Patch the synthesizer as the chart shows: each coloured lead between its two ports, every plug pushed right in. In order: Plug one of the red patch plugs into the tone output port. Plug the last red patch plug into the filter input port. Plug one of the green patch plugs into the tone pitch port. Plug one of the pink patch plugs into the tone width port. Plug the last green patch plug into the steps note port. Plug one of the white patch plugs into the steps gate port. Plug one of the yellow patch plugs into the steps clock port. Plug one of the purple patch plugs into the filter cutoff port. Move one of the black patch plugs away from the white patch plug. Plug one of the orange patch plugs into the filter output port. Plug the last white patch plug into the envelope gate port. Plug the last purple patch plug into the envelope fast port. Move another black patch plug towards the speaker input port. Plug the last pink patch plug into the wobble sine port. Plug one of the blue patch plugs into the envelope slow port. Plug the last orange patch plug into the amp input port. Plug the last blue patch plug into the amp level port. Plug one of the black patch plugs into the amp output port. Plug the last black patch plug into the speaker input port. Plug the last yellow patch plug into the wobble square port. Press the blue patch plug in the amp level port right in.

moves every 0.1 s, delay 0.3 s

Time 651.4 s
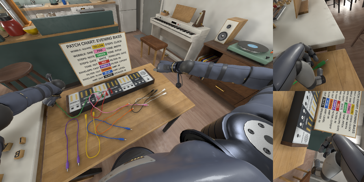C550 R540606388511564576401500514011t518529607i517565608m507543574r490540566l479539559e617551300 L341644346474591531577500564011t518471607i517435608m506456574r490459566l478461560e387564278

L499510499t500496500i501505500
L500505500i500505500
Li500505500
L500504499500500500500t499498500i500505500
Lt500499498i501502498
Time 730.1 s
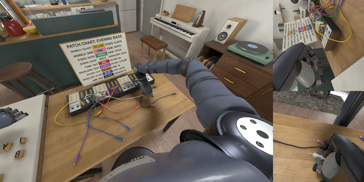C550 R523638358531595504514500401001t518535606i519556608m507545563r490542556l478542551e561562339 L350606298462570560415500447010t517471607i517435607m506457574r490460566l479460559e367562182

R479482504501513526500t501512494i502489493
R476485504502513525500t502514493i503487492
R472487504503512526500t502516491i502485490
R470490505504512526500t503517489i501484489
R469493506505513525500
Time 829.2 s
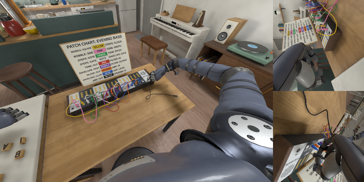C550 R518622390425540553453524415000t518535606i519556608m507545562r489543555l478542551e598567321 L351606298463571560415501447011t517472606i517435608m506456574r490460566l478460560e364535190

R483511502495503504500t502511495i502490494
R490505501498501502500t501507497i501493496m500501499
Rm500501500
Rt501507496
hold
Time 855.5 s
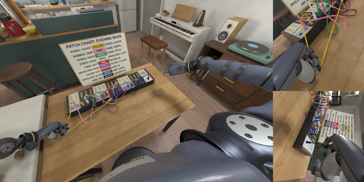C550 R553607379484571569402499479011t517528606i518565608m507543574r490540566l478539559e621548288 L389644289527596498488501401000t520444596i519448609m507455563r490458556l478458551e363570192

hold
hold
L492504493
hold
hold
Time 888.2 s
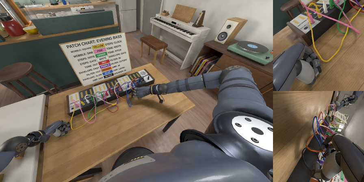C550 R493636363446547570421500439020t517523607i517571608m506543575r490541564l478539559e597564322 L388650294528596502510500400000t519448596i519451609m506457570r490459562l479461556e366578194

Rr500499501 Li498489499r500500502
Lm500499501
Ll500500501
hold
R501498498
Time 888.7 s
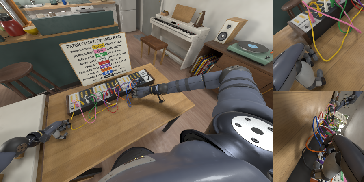C550 R493636363446547570421500439019t517523607i517571608m506543575r490540566l478539559e597564322 L388650294528596503510500400018t516477607i517430608m506457574r490459565l479461559e366578194

R503497496
R507494492
R511491488
R515487483500500501500
R519483482499502501500
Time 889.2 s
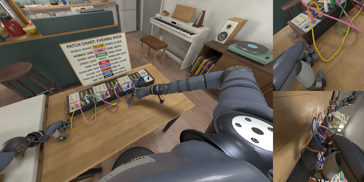C550 R495635361446547570421500439019t517523607i517571608m506543575r490540566l478539559e599563321 L388650294528596502510500400020t516478607i517428608m506456574r490459566l478461560e366578194

R527479486500505502500
R534476492501507503500
R540475500501509503500
R543474507502511503500 L501499500
R544476512504512502500 L500496500
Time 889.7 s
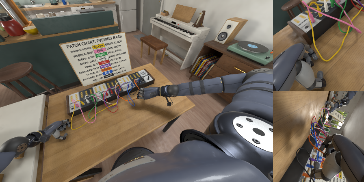C550 R508625353449545574417498444019t517523607i517571608m506543575r490540566l478539559e612557307 L388650294528596503510500400020t516478607i517428608m506456574r490459566l478461560e366578194

R544478514505513501500 L500493500500499500500
R543479516505513501500 L502489501500497500500
R540481516504512501500 L506487502500494499500t501496499i500504500
R531485513504509501500 L513490505501488497500t501495499i500505500
R521490509503506501500 L520494508502481495500t501495500
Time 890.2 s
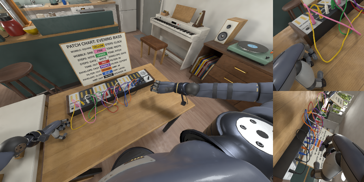C550 R532611360466538586407498464019t517523607i517571608m506543575r490540566l478539559e624551285 L389647294528596503512500401020t516478607i517428608m506456574r490459566l478461560e366576194

R510495505 L524496510502477494500i500503500
L523497510502477493500
L518497508502481495500t500499500
R500500500 L512498506502486497500t500499499i501504499m500500499r500500499l500500499
L506499503501493498500t500499500i500501500m500500501r500501500l501500500
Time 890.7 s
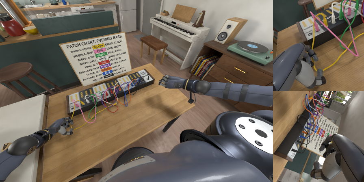C550 R543607364474534590404498473019t517523607i517571608m506543575r490540566l478539559e625549278 L399643299533593517545500410012t518472607i517434608m506456574r490459566l478461560e372588192

Lt500498499i501504499m500500499l501500499
L500500500500500500500t500500501i500499500m500500501r500500501l501500500
Lt500501500
L501500500i499498501
L504503502500499500500
L507505504500498500500
L511507506500497500500
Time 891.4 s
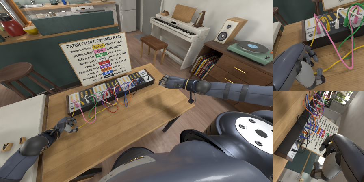C550 R543607364474534590404498474019t517523607i517571608m506543575r490540566l478539559e626549278 L403643301534591523556500417010t517471606i518436607m506457574r490460566l479461559e377596192

L513509508500496500500
L513510509500496500500
L512509508
L510508507
L508508506t500496500i501504500
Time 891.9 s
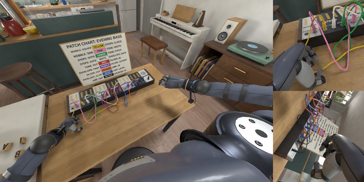C550 R543607364474534590404498474019t517523607i517571608m506543575r490540566l478539559e625549278 L408646304533591524560500420011t517471606i517435608m506456575r490460566l479461559e383605195

L505507505t500495500i501505500e504506506
L503506503i501505500e502503504
Li500505500e501502502
Li500505500
Lt500498500i500505500
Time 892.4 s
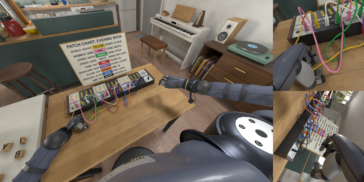C550 R543607364474534590404498473019t517523607i517571608m506543575r490540566l478539559e625549278 L412651307532591525561500421005t517468606i518439608m506456575r490460566l479461559e387610199

R500500500 Lt500497500i501505500
Lt500497500i501505500
Lt500497500
Lt500497500i501505499
Lt500496500
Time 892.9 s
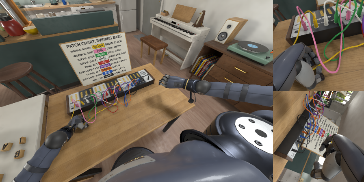C550 R543606364474534591404498473019t517523607i517571608m506543575r490540566l478539559e625549278 L412650308532591525561500421000t518464606i519446608m506457575r490460566l479461559e387610199

L498500498t500496500i500505498
L495499496500501500500t500497499i500503498
L491497493500504500500t501490494i502510493m500500497r500500497l500500498
L489495491500506500500t502484490i504516488
L487495489500507500500t502486492i503514490m500500497r500500497l500500497
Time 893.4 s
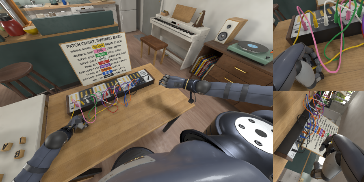C550 R543606364474534590404498473019t517523607i517571608m506543575r490540566l478539559e625549278 L412650307532591525561500421000t518463607i519449609m506456575r490460566l479461559e386609198

L485496487500509500500t501491495i502510494m500500497r500500497
L483496487500509500500i502509494m500500497r500500497l501500498
L483496487500509500500m500500497r500500497l501499498
L483497488500509500500m500500497r500500497l500499498
L483498488500509500500t501491495m500500497l500500498
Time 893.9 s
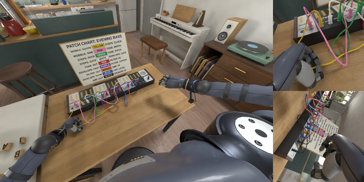C550 R543606364474534590404498473019t517523607i517571608m506543575r490540566l478539559e625549278 L405648301535592520550500413000t518462606i519449608m506456570r490460562l479461556e376595192

L483499488500509499500m500500497r500499497l500500498
L483499489500509499500m500500497l500500498
L486499490500508500500m500500497l500499498
L489499492500506500500m500499498r499499499
L493499496l500499499
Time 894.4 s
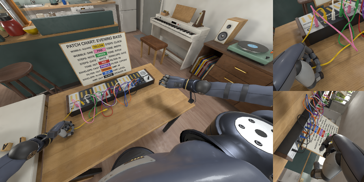C550 R543606364474534590404498473019t517523607i517571608m506543575r490540566l478539559e625549278 L396647294538591514534500406000t518462606i519449608m507456566r491460558l479460553e367576190

Lr499499499
Lr500499499
Lr500498499
hold
hold
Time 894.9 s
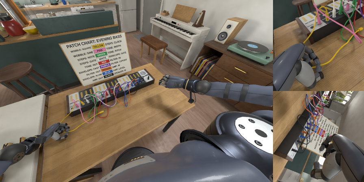C550 R543606364474534590404498473019t517523607i517571608m506543575r490540566l478539559e626549278 L392647291539591511527500404000t518462606i519449608m507455563r490458556l478459551e365571191

L497498497500502500500
L494496495500503500500
L490493493500504500500
L488492492500505500500
L487492491500505500500
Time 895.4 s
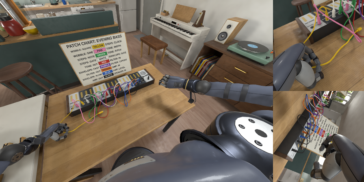C550 R543606364474534590404498473019t517523607i517571608m506543575r490540566l478539559e626549278 L390646290539591510525500403000t518462606i519449608m507455563r490457556l478459551e364568191

L488492491500506500500
L488492491500506500500
L488492491500505500500
L490493493500504500500
L493495495500504500500
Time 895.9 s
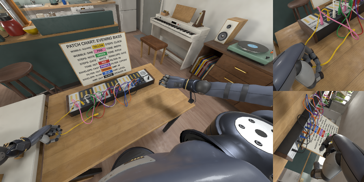C550 R543606364474534590404498473019t517523607i517571608m506543575r490540566l478539559e626549278 L384641286540591506515500401000t518462606i519449608m507455563r490457556l478459551e363558190

L496497497
hold
hold
hold
hold
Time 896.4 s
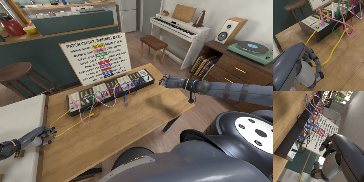C550 R543606364474534590404498473019t517523607i517571608m506543575r490540566l478539559e626549278 L380639283540592504510500400000t518462606i519449608m507455563r490457556l478459551e363553190

hold
L497500497500501500500
L494499495500503500500
L491498493500505500500
L490497491500505500500
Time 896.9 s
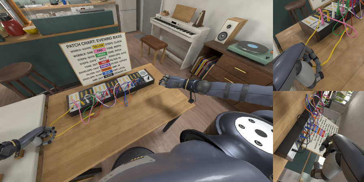C550 R543606364474534590404498473019t517523607i517571608m506543575r490540566l478539559e626549278 L380639283540592504509500400000t518462606i519449608m507455563r490457556l478459551e363553190

L488497491500505500500
L489497491500506500500
L491498492500505499500
L493498494500504499500
L495499497500502500500
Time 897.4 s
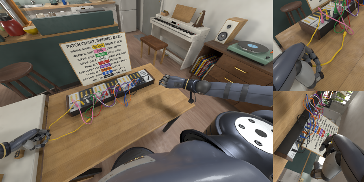C550 R543606364474534590404498473019t517523607i517571608m506543575r490540566l478539559e626549278 L374638278540592500500500400000t518462606i519449608m507455563r490457556l478459551e363550190

hold
hold
hold
hold
hold
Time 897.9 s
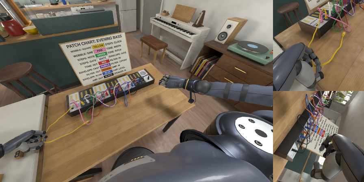C550 R543606364474534590404498473019t517523607i517571608m506543575r490540566l478539559e626549278 L372637276541591499496500400000t518462606i519449608m507455563r490457556l478459551e363549190

L501501500
hold
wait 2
L501502499
L502504498500499500500
L503506497500498500500
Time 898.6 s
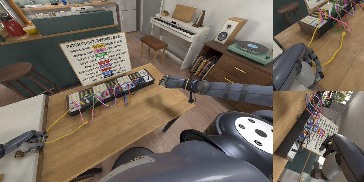C550 R543606364474534590404498473019t517523607i517571608m506543575r490540566l478539559e626549278 L372638276541591498496500400000t518462606i519449608m507455563r490457556l478459551e363549190

L503507497500498500500
L503507498500498500500
L502505499i502509494
L502503499t500497498i501502497m500500502r500501502l500501501
Lt500507501i499489499m500500504r500501504l501502506
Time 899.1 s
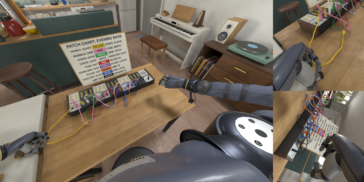C550 R543606364474534590404498473019t517523607i517571608m506543575r490540566l478539559e625549278 L373640275541591499499500400000t518462606i519449608m507455563r490457556l478459551e363550190

Lt499515500i498481500m500502508r500504507l501502505
Lt499516501i497479500m500501509r500502507l500501503
Lt499510501i498488500r500501505l500500502
Lt499504500r500499503
Lt500501499r500500502l500500502
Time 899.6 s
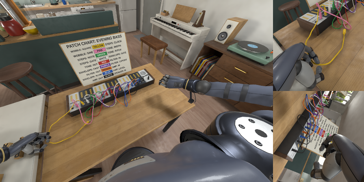C550 R543606364474534590404498473019t517523607i517571608m506543575r490540566l478539559e626549278 L374642275541591500499500400011t517472607i518435608m507457569r490460562l479461556e363550190

Ll500500502
hold
Ll501500501
hold
hold
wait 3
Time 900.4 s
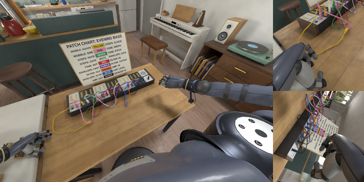C550 R543606364474534590404498473019t517523607i517571608m506543575r490540566l478539559e626549278 L374642275541591500499500400021t517478606i517427608m507456574r490460566l479461559e363550190

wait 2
L501499500499500500500
L507496504497502502500
L513493509494504504500
L520492514493502506500
L524492517494499507500
L526494519495496508500t501495500i501505500
L527497520497489508500
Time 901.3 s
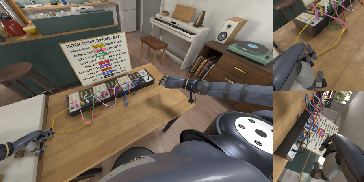C550 R543606364474534590404498473019t517523607i517571608m506543575r490540566l478539559e626549278 L379639278535593491496492400021t517478606i517427608m507456574r490460566l479461559e363553190

L528500521501484508500t500496500i500505500
L527502520504479506500i500504500
L524504519506475502500t500499500
L520504516508473499500t500498500
L517505514509473497500t500500499i500502500
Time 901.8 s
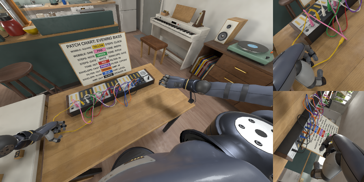C550 R543606364474534590404498474019t517523607i517571608m506543575r490540566l478539559e626549278 L394638289525597496520491402014t517473606i517433608m507456574r490460566l479461559e364569193

L515505512508474495500t500501500i500501500
L514506511507476494500t500499500i500502499
L512506510506482495500t500500501i500499500
L510506508504489496500t500499500
L507504505501495497500
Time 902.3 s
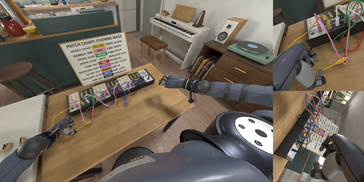C550 R543606364474534590404498473019t517523607i517571608m506543575r490540566l478539559e626549278 L404641298527594523564500423012t517473606i518436608m507456574r490460566l479461559e375594193

L503502502500498499500t500499500
hold
hold
L502506499500503500500
L504512498500506500500
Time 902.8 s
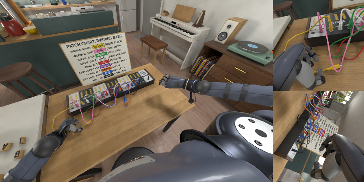C550 R543606364474534590404498473019t517523607i517571608m506543575r490540566l478539559e626549278 L407642301528591529572500431011t517471606i518435608m507456574r490460566l479461559e380601194

L505515497500506500500
L504516498500505500500t500496500i500504500
L503514499t500495500i500505500
L501510499
L500505500i500505500
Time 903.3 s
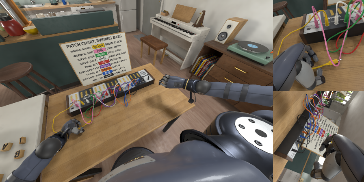C550 R543606364474534590404498473019t517523607i517571608m506543575r490540566l478539559e626549278 L409648300531591526566500425009t517470606i518435608m507456574r490460566l479461559e381601193

Li500505500
Lt500499500i501505500
Lt500497500i501505500
Li501504500
L500502499t500497501i500504501
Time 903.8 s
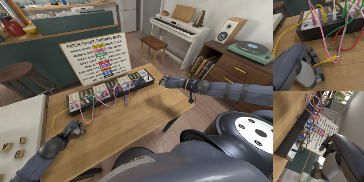C550 R543606364474534590404498473019t517523607i517571608m506543575r490540566l478539559e625549278 L409651300531591526565500424001t518466606i519443607m507456574r490460566l479461559e381602193

L498501498t499497501i500504500
L496500496t499497501i500504500
L492499492t500496500i501505499
L489499489t500495499
L488499488t500496497i501505497
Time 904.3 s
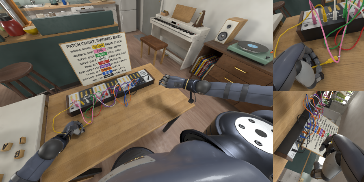C550 R543606364474534590404498473019t517523607i517571608m506543575r490540566l478539559e625549278 L409650299531591526565500424000t518463607i519448608m507456574r490460566l479461559e381601192

L487499487500499500500t501490494i502510493m500500497r500500497l500500498
L486498487
L487499487m500500497r500500497l501500497
L488501489500499500500m500500497r500500497
L490502490t501490494i502510493m500500497r500500497l501499498
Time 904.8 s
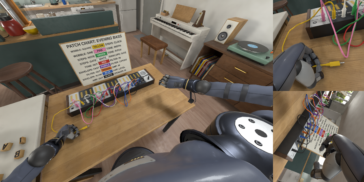C550 R543606364474534590404498473019t517523607i517571608m506543575r490540566l478539559e625549278 L402650292531591526566500425000t518462607i519450608m507456572r490460564l479461558e377592185

L493503492t501489494m500500497r500500497l500500498
L496503495l500500498
L498502497t501495497i501503496m499500500r500499500l501500500
Lt500506499i499491499m499500504r500500502l500500502
Lt499513501i497482500m500500506r499499505l500500505
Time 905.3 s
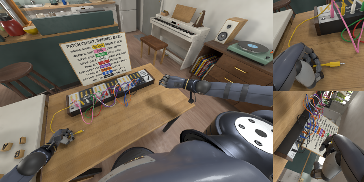C550 R543606364474534590404498473019t517523607i517571608m506543575r490540566l478539559e625549278 L398650288530591527567500426000t518462606i520449608m507456567r490460560l479461554e375585182

Lt499515501i497482500m500500506
Lt499513502i497485501m500500502l500500503
L500501500t499509501i498491500m500500501r500500502
Lt499506501i499494500
Lt499503500i499498500
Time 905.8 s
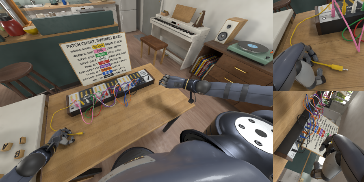C550 R543606364474534590404498473019t517523607i517571608m506543575r490540566l478539559e625549278 L397651287530591527567500426016t518474606i517431607m506456574r490459565l479460559e375585182

Lt500494499i501507499m500500499r500500498l500500499
Lt500486496i502514496m500500497r500500497l500500497
Lt501480494i503519493l501500497
Lt501486495i502512495m500500497r500500497
Lt499510504i498491505m500500502r500500502l500500502
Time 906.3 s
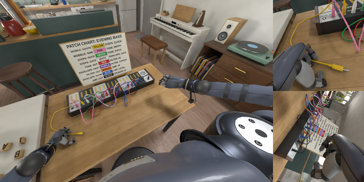C550 R543606364474534590404498473019t517523607i517571608m506543575r490540566l478539559e625549278 L397651287530591527567499426013t517473605i518433606m506456573r490460565l478461558e375585182

Lt498518506i497486507m500500502r500500502l500501502
Lt499515505i498487505l500500502
L500500500m500500502r500500501l500500502
L500497500t500503501r500500501
L501492500t500498500i500503500
